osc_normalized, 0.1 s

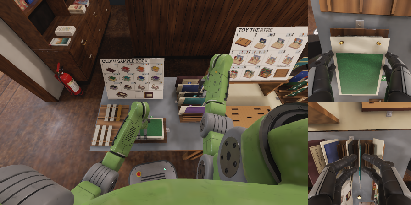R 489 -393 974, 0 0 -100, -99 16 0, 12, tips 18 -14 146, 18 14 146, -18 14 147, -18 -15 146. L 378 10 860, 2 2 -100, 98 -18 1, 124, tips 18 70 148, 18 -70 147, -18 -70 147, -18 70 148. Base. Head -10 60. Camera 98 -13 1647, 49 -9 -87, -17 -98 0

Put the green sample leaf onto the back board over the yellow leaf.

[0.000, 0.000, 0.000, 0.000, 0.000, 0.000, 0.81, 0.000, 0.000, 0.000, 0.000, 0.000, 0.000, 0.000, 0.000, 0.000, 0.000, 0.000, 0.000, 0.000, 0.001, -0.027, 0.000, 0.000, 0.000, -0.73, 0.000, 0.000, 0.000, 0.000, 0.000, 0.000, 0.000, 0.006, -0.001, 0.000, 0.000, 0.000, 0.000, 0.000, 0.000, 0.000, 0.000]
